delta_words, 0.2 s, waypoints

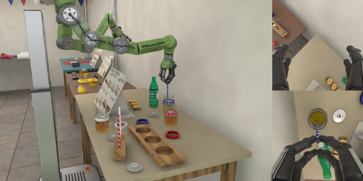R 193 331 1507, -5 99 14, -91 1 -42, 3, tips 18 -9 147, 18 10 147, -18 6 146, -18 -6 146. L -109 129 2053, 44 85 29, 83 -26 -49, 126, tips 18 74 147, 18 -74 147, -18 -74 147, -18 74 147. Base. Camera 543, 0 25 97, 100 1 0

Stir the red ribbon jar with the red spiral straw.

R left 5 near 20 tipaway 0 close 3t499507497i504491496m500493497r500507497 L right 1 up 1 near 1 tipaway 0 B500500501
